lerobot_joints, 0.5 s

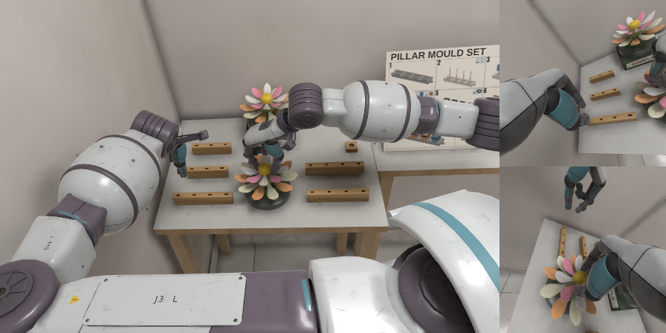R joints 77 9 -72 93 44 -69 28, 657 262 118, 0 0 -100, 66 76 0, 19, tips 22 30 153, 23 82 155, 9 56 78. L joints 108 78 -104 106 -115 47 -141, 683 480 170, 0 0 -100, -100 0 0, 5, tips 21 -40 153, 24 -76 155, 8 -55 93. Torso joints 526. Base. Camera -100 410 928, 68 -10 -72, -25 -96 -11
{"right_j1.pos": 76.5, "right_j2.pos": 9.1, "right_j3.pos": -72.1, "right_j4.pos": 92.6, "right_j5.pos": 43.9, "right_j6.pos": -69.0, "right_j7.pos": 27.9, "right_grip.pos": 16, "right_thumb_x.pos": 21.6, "right_thumb_y.pos": 29.5, "right_thumb_z.pos": 153.2, "right_index_x.pos": 23.1, "right_index_y.pos": 82.4, "right_index_z.pos": 154.9, "right_middle_x.pos": 8.9, "right_middle_y.pos": 55.8, "right_middle_z.pos": 78.4, "left_j1.pos": 108.3, "left_j2.pos": 78.3, "left_j3.pos": -104.3, "left_j4.pos": 106.0, "left_j5.pos": -115.3, "left_j6.pos": 46.8, "left_j7.pos": -141.3, "left_grip.pos": 5, "left_thumb_x.pos": 21.2, "left_thumb_y.pos": -39.5, "left_thumb_z.pos": 153.1, "left_index_x.pos": 23.6, "left_index_y.pos": -76.2, "left_index_z.pos": 154.8, "left_middle_x.pos": 8.3, "left_middle_y.pos": -54.6, "left_middle_z.pos": 93.1, "t1.pos": 526.0, "forward.pos": 0.0, "left.pos": 0.0, "turn_left.pos": 0.0}

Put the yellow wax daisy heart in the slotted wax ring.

{"right_j1.pos": 76.3, "right_j2.pos": 9.1, "right_j3.pos": -72.2, "right_j4.pos": 92.5, "right_j5.pos": 43.7, "right_j6.pos": -68.8, "right_j7.pos": 27.8, "right_grip.pos": 4, "right_thumb_x.pos": 21.7, "right_thumb_y.pos": 30.5, "right_thumb_z.pos": 152.7, "right_index_x.pos": 23.1, "right_index_y.pos": 81.4, "right_index_z.pos": 154.4, "right_middle_x.pos": 8.9, "right_middle_y.pos": 55.8, "right_middle_z.pos": 78.3, "left_j1.pos": 108.3, "left_j2.pos": 78.3, "left_j3.pos": -104.3, "left_j4.pos": 106.0, "left_j5.pos": -115.3, "left_j6.pos": 46.8, "left_j7.pos": -141.3, "left_grip.pos": 4, "left_thumb_x.pos": 21.1, "left_thumb_y.pos": -39.6, "left_thumb_z.pos": 153.1, "left_index_x.pos": 24.2, "left_index_y.pos": -75.4, "left_index_z.pos": 154.9, "left_middle_x.pos": 8.0, "left_middle_y.pos": -53.8, "left_middle_z.pos": 92.5, "t1.pos": 526.0, "forward.pos": 0.1, "left.pos": -0.1, "turn_left.pos": 0.0}
